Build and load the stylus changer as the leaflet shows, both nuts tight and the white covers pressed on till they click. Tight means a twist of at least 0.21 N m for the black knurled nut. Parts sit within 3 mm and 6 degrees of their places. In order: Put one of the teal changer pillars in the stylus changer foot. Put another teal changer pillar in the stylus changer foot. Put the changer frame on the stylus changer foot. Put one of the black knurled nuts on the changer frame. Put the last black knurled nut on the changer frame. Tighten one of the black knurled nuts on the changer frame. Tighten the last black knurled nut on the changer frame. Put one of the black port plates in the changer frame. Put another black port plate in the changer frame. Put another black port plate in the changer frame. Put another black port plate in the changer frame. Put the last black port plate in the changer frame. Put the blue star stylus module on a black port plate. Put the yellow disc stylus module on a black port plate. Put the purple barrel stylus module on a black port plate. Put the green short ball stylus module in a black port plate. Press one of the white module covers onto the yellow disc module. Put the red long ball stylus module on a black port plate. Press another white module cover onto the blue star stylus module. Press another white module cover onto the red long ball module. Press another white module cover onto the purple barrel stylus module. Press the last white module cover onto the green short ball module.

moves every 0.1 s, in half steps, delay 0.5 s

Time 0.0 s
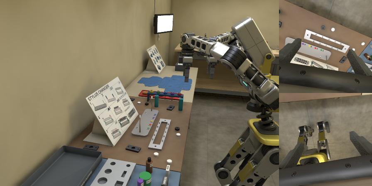C520 R618603613500600500512500599110e668548666 L566591556500600500489500401110e604549496

hold
B505500501
B517500503
B533500505
B546500506
B553500507
B553501508
B545501507
B532500505
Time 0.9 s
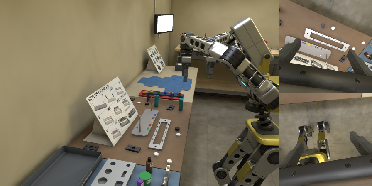C520 R612603614499600500511500599110e660548667 L560590556500600500489500401110e598549496

B516500502
B510500496
B517500485
B533499472
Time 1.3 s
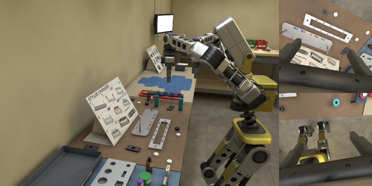C520 R587603614500600500509500600110e636548669 L537591555500600500492500400110e577549496

B547498462
L493504503 B555498457
B554498457
R502500501 B546498463
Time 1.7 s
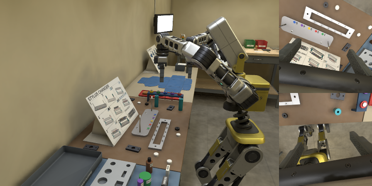C520 R582602616499600500510500599110e630548669 L532590557500600500490500400110e569549498

B533499473
B517500486
hold
hold
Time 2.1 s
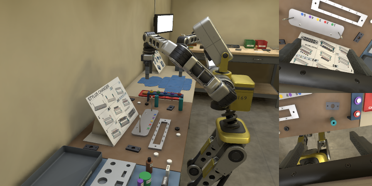C520 R568603627500600500522500598110e623548674 L510591575500600500478500402110e541549511

R501498498
hold
hold
hold
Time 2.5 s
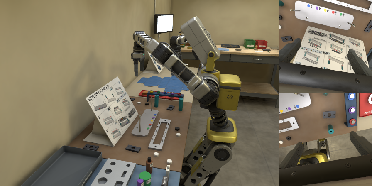C520 R562603632500600500527500596110e619548676 L502591583500600500473500404110e530549518

hold
hold
R500498504499502502500
R500498512499504502500
